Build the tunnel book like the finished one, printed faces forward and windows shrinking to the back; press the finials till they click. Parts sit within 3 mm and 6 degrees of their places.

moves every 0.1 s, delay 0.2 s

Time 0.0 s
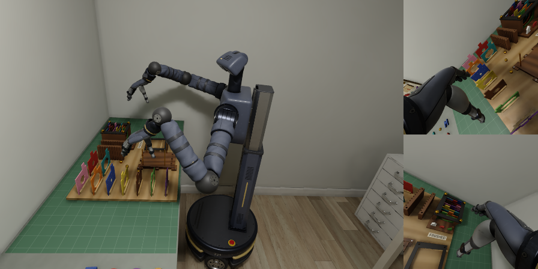C527 R411617571500600500401500516096t515488623i521606624m504606625r487607622l472604602e476594633 L444634453500600500599500484096t515512623i521394624m504394625r487393622l472396602e516643424

hold
B500500502
B500500506
B500500512
B500500518
B500500524
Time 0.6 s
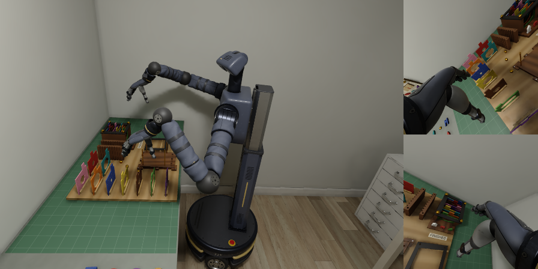C527 R411617570500600500401500515096t515488623i521606624m504606625r487607622l472604602e476594632 L445634452500600500599500485096t515512623i521394624m504394625r487393622l472396602e517643424

R500500499 L501500499 B500500530
B500500536
B500500541
R501500499 B500500546
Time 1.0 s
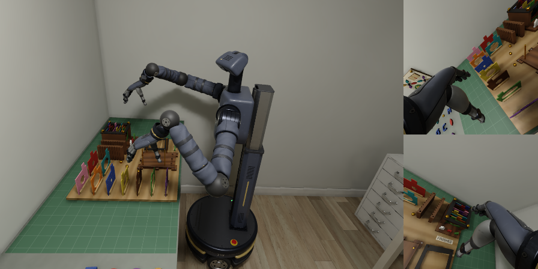C527 R410617557500600500400500507096t515488623i521606624m504606625r487607622l472604602e470594626 L453634443500600500600500493096t515512623i521394624m504394625r487393622l472396602e526643421

B500500550
B500500555
L501500499 B500500560
R500499499 B500500564
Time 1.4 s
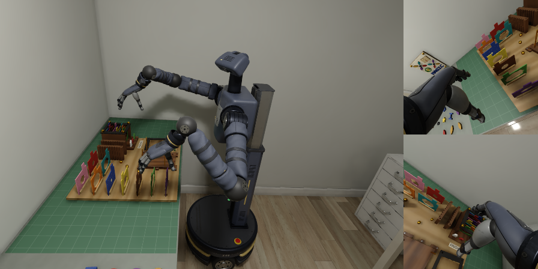C527 R411617535500600500400500492096t515488623i521606624m504606625r487607622l472604602e460594612 L470634428500600500600500508096t515512623i521394624m504394625r487393622l472396602e544644417

B500500567
B500500571
B500500574
B500500577
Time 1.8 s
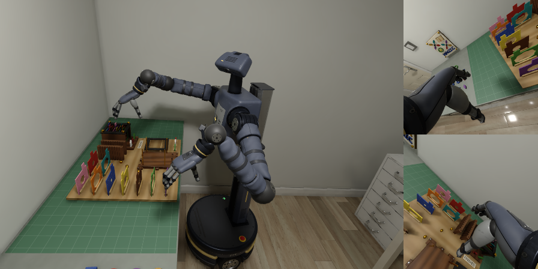C527 R416617505500600500404500472096t515488623i521606624m504606625r487607622l472604602e450594591 L496634412500600500596500528096t515512623i521394624m504394625r487393622l472396602e570644416

B500500579
B500500581
B500500582
L501499501 B500500584
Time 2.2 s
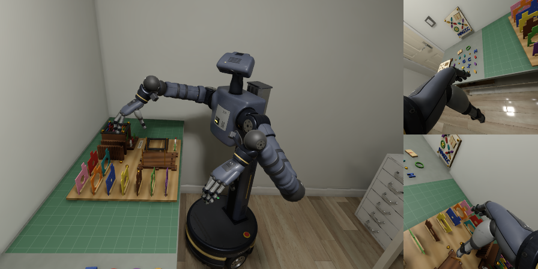C527 R431617471500600500413500450096t515488623i521606624m504606625r487607622l472604602e443594564 L530634400500600500587500550096t515512623i521394624m504394625r487393622l472396602e601644422

B500500585
B500500585
B500500584
B500500584
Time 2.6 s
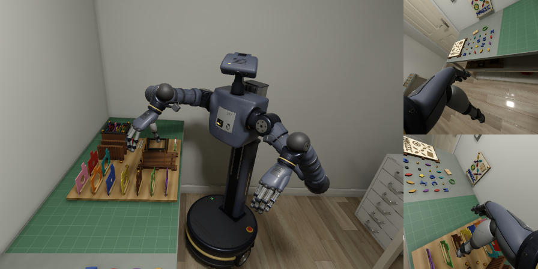C527 R455617441500600500429500430096t515488623i521606624m504606625r487607622l472604602e444594533 L570634397500600500571500570096t515512623i521394624m504394625r487393622l472396602e632644436

B500500583
B500500582
B500500580
B500500577
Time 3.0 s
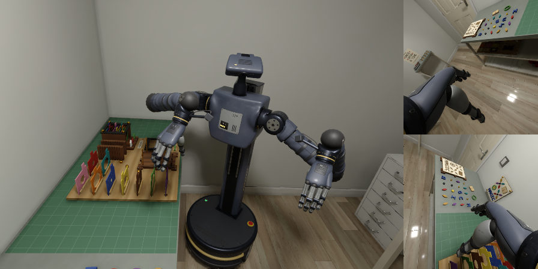C527 R487617417500600500449500414096t515488623i521606624m504606625r487607622l472604602e452594504 L608634404500600500551500586096t515512623i521394624m504394625r487393622l472396602e658644458

B500500574
B500500571
L499500500 B500500568
B500500565
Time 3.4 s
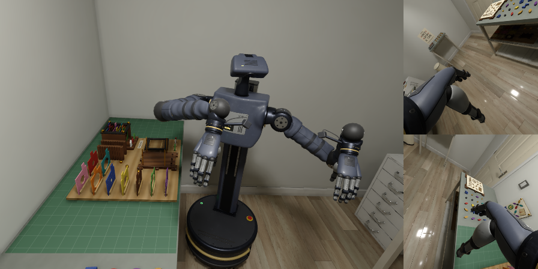C527 R520617403500600500470500405096t515488623i521606624m504606625r487607622l472604602e466594479 L641634419500600500530500595096t515512623i521394624m504394625r487393622l472396602e677644483

B500500561
B500500556
B500500551
B500500546
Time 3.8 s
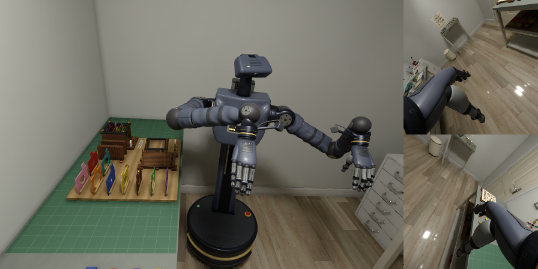C527 R549617398500600500489500401096t515488623i521606624m504606625r487607622l472604602e482594461 L665634436500600500511500599096t515512623i521394624m504394625r487393622l472396602e688644508

R498500500 B500500541
B500500536
L499499499 B500500530
B500500524
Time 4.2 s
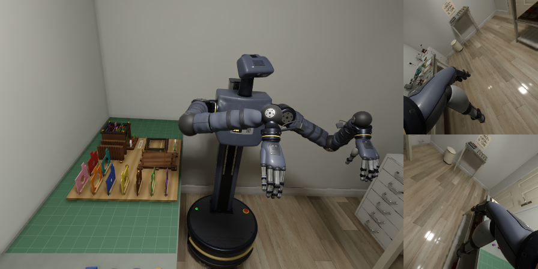C527 R569617397500600500503500400096t515488623i521606624m504606625r487607622l472604602e495594450 L679634452500600500497500600096t515512623i521394624m504394625r487393622l472396602e693644526

L499500500 B500500519
R499500500 L499500500 B500500513
L499500499 B500500507
R498500500 B502500502
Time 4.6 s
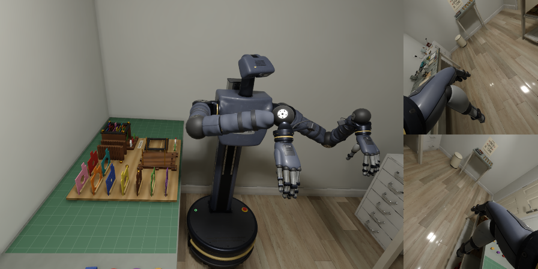C527 R580617398500600500510500401096t515488623i521606624m504606625r487607622l472604602e503594445 L686634460500600500490500599096t515512623i521394624m504394625r487393622l472396602e695643537

B510500500
B521500500
R501502497 L500501497 B533500500
B543500499
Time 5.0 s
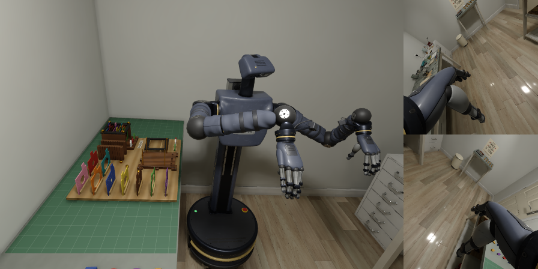C527 R581616397500600499511499401096t515488623i521606624m504606625r487607622l472604602e504594443 L686634459500600500489500599096t515512623i521394624m504394625r487393622l472396602e695643537

B551500499
B558500500
B562500500
B564500500
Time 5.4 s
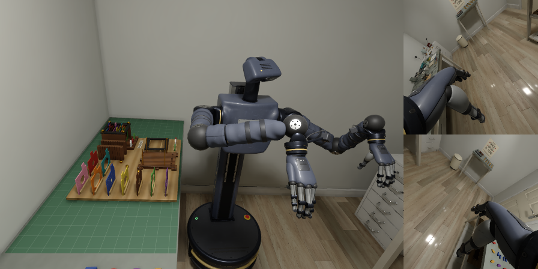C527 R583617376500600500511500401096t515488623i521606624m504606625r487607622l472604602e506594425 L689634438500600500489500599096t515512623i521394624m504394625r487393622l472396602e697643519

B564500500
B562500500
B558500500
B551500500
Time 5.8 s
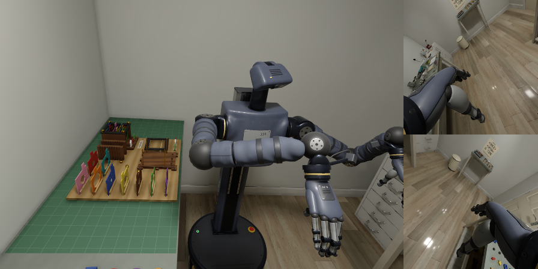C527 R587617348500600500511500401096t515488623i521606624m504606625r487607622l472604602e509594397 L692634410500600500489500599096t515512623i521394624m504394625r487393622l472396602e700643491

B542500500
B532500500
B521500500
B510500500
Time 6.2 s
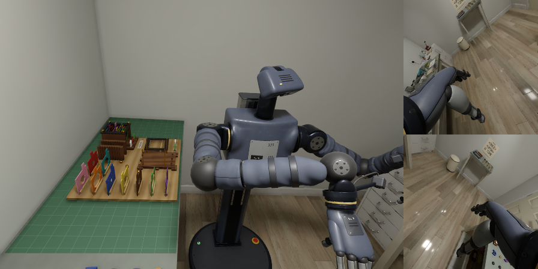C527 R589617326500600500511500401096t515488623i521606624m504606625r487607622l472604602e512594375 L694635388500600500489500599096t515512623i521394624m504394625r487393622l472396602e703643468

B502500498
B499500493
B499500487
B499500481
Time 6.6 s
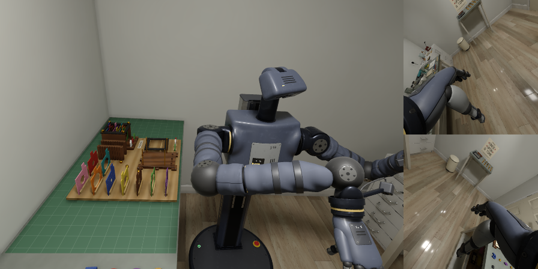C527 R589617323500600500511500401096t515488623i521606624m504606625r487607622l472604602e512594369 L694634385500600500489500599096t515512623i521394624m504394625r487393622l472396602e703643462

B499500475
R498500499 L499500499 B499500469
B499500465
B499500460
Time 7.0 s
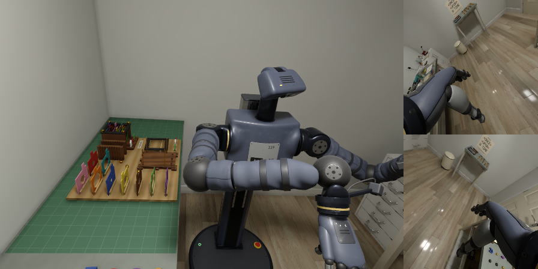C527 R579617322500600500504500400096t515488623i521606624m504606625r487607622l472604602e507594373 L688634377500600500496500600096t515512623i521394624m504394625r487393622l472396602e702643456

B499500455
B498500450
R499500501 L499499500 B498500445
B498500441
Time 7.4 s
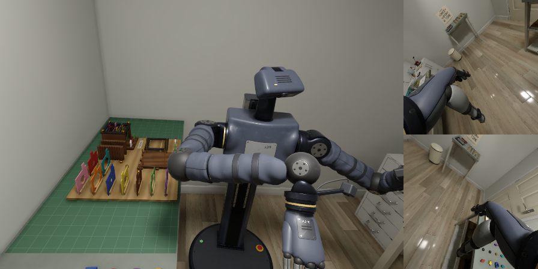C527 R559617323500600500491500400096t515488623i521606624m504606625r487607622l472604602e494594382 L675634363500600500509500600096t515512623i521394624m504394625r487393622l472396602e699643440

B498500437
R499500500 L499500500 B498500433
B498500430
L499500500 B498500427
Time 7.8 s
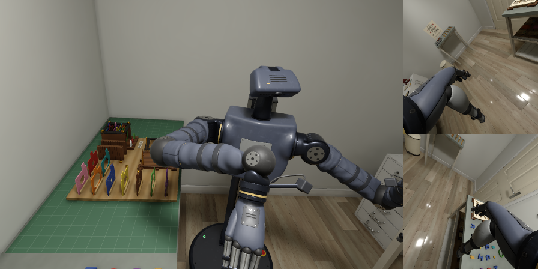C527 R531617329500600500473500404096t515488623i521606624m504606625r487607622l472604602e479594398 L652634347500600500527500596096t515512623i521394624m504394625r487393622l472396602e691643419

B497500424
B497500421
B497500420
B498500418
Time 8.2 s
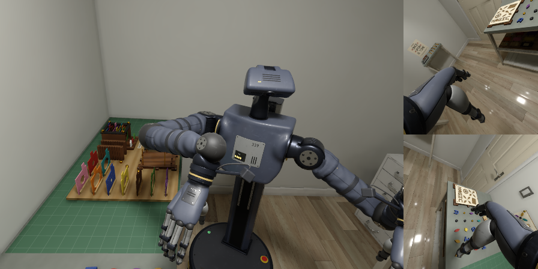C527 R499617342500600500452500412096t515488623i521606624m504606625r487607622l472604602e464594421 L621634332500600500548500588096t515512623i521394624m504394625r487393622l472396602e676643394

B498500417
B497500416
B497500415
L500499501 B497500414
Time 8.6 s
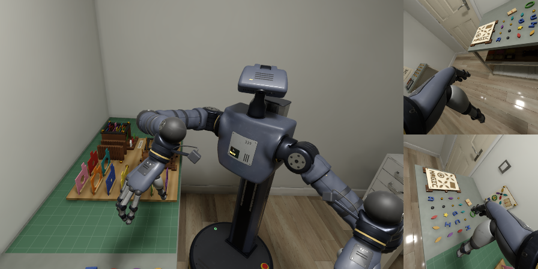C527 R468617365500600500431500427096t515488623i521606624m504606625r487607622l472604602e454594450 L584634325500600500569500573096t515512623i521394624m504394625r487393622l472396602e652643371

B497500415
B497500416
B498500417
B498500419
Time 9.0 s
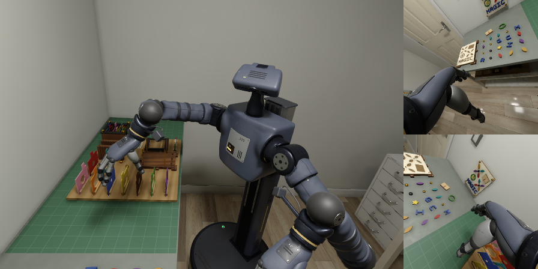C527 R444617397500600500415500447096t515488623i521606624m504606625r487607622l472604602e452594482 L545634328500600500585500553096t515512623i521394624m504394625r487393622l472396602e623643355

B497500421
B497500423
B497500426
B498500429
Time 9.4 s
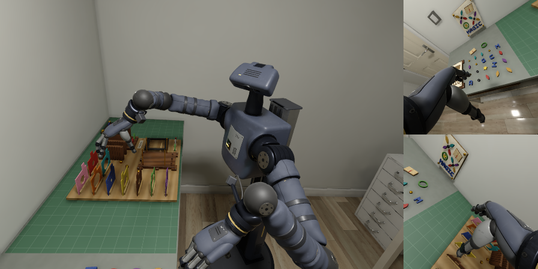C527 R429617431500600500405500470096t515488623i521606624m504606625r487607622l472604602e458594512 L510634340500600500595500530096t515512623i521394624m504394625r487393622l472396602e592643346

R500500500 L501500500 B498500432
B498500436
B498500440
B498500444
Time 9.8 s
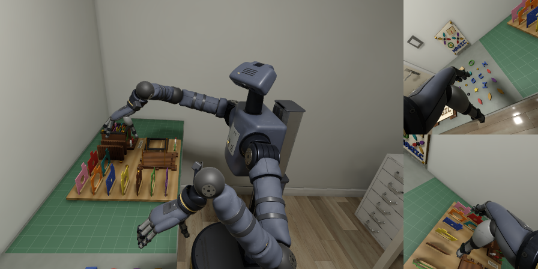C527 R423617463500600500400500491096t515488623i521606624m504606625r487607622l472604602e469594537 L483634357500600500600500509096t515512623i521394624m504394625r487393622l472396602e564643346

B498500449
B498500454
R500500499 B498500459
L501500499 B499500464
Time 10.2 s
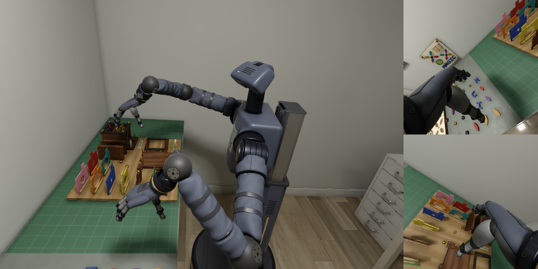C527 R423617489500600500400500508096t515488623i521606624m504606625r487607622l472604602e482594554 L465634374500600500600500492096t515512623i521394624m504394625r487393622l472396602e542643350

B499500469
B499500474
R500500499 B499500480
B500500486
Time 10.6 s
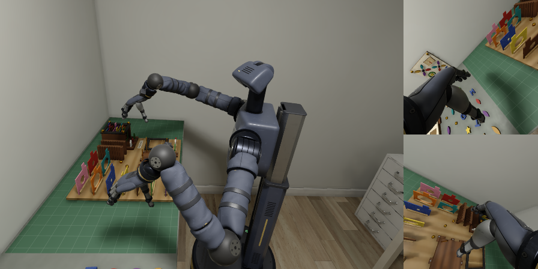C527 R426617505500600500402500518096t515488623i521606624m504606625r487607622l472604602e491594564 L455634386500600500598500482096t515512623i521394624m504394625r487393622l472396602e528643354

L501500499 B500500491
R500500499
hold
hold
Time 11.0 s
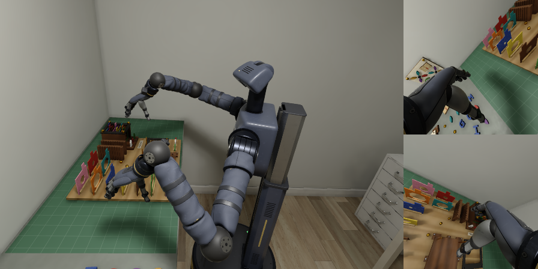C527 R427617511500600500402500522096t515488623i521606624m504606625r487607622l472604602e496594568 L451634391500600500598500478096t515512623i521394624m504394625r487393622l472396602e522643357

hold
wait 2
Ri499500500m500491500r500498500
Ri497500500m500470494r500475500l501490505
Ri495500500m501447474r501445484l504460505
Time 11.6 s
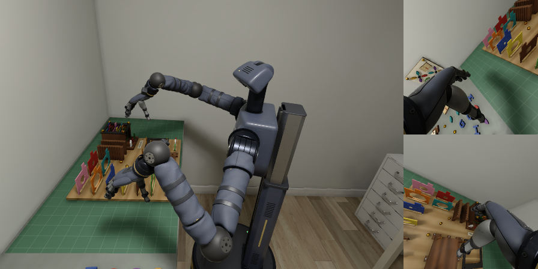C527 R427617510500600500402500522096t515488623i521606624m504606625r487607622l472604602e496594568 L451634390500600500598500478096t515512623i521394624m504394625r487393622l472396602e522643357

Ri495500500m502449453r502441459l507438483
Rm502470457r502462446l506448457
Rr501487462l503476456
Rr501499484l500498473
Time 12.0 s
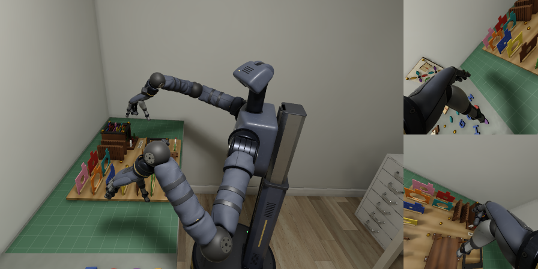C527 R427617510500600500402500522076t515488623i516605624m505553600r488553605l476563606e496594568 L451634390500600500598500478096t515512623i521394624m504394625r487393622l472396602e522643357

Rm500500498r501500496l500500493
Rl501500498
Rr500500499l501500498
Rl501500498
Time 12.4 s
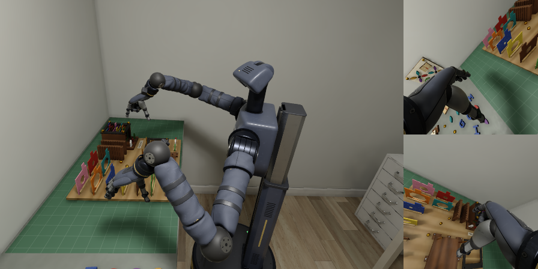C527 R427617510500600500402500522072t515488623i515605624m506544575r490540567l479538562e496594568 L451634390500600500598500478096t515512623i521394624m504394625r487393622l472396602e522643357

R501501501t500504501i500491502l500500498
R504504505t500512502i500483502
R507509510499499500500t500512501i500484501
R513516518498497501500t500513500i500489500
R518522525498496501500t500510500i500489500
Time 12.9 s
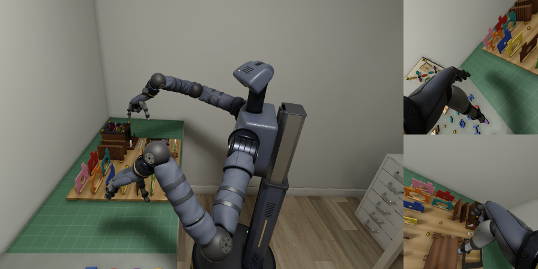C527 R428618511500600500402500522058t515495625i515593626m506544574r490540566l479539559e496595569 L451634390500600500598500478096t515512623i521394624m504394625r487393622l472396602e522643357

R520526530498496501500t500511500i500488500
R521527530498496500500t500512500i500489500
R521527529498496500500t500511500i500488500
R521527529498496500500t500510500i500488500
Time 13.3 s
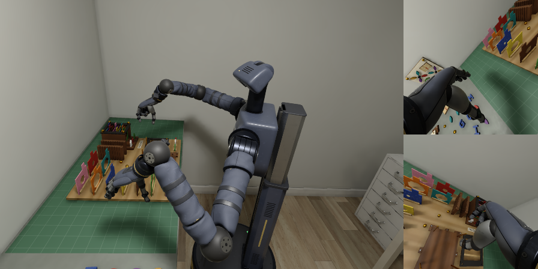C527 R435628523498600497401499516036t515509625i515578626m506544574r490540566l479539559e503602583 L451634390500600500598500478096t515512623i521394624m504394625r487393622l472396602e522643357

R521527529498496501500t500509500i500494500
R521527530498496501500t500510500i500495500
R521527530498496500500t500504499i500493498
R521527529497496500500t502521493i504475491m500500498r500500498l500501498
